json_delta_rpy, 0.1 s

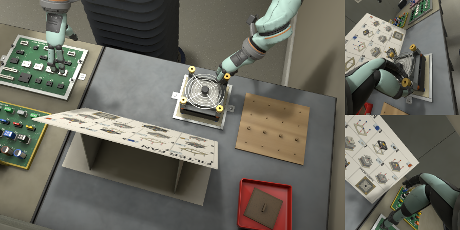R 462 15 245, 0 0 -100, 100 0 0, 81, tips 13 -10 103, 18 89 104, 3 90 105. L 336 418 99, -1 0 -100, -69 72 1, 21, tips 14 -23 105, 20 -56 106, 5 -56 105. Base. Camera 841 386 933, -38 -10 -92, -25 97 0

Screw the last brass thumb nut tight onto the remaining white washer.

{"left": {"position": {"x": 0.2, "y": -1.0, "z": 0.0}, "rotation": {"roll": 0.0, "pitch": 0.0, "yaw": 9.8}, "grip": 0.27}}
